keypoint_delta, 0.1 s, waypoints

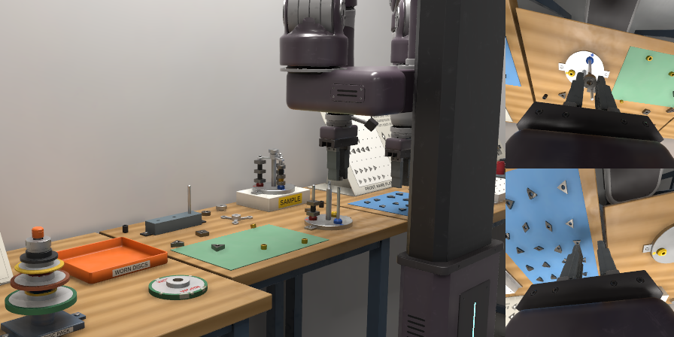R 404 356 1807, 0 100 0, -71 0 -71, 30. L 214 310 1666, 0 100 0, -71 0 -70, 24. Base. Camera 446, 0 17 98, 100 0 0

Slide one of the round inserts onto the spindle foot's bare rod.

R501500501499500499500499499 L503515498517499518483499484 B500500500
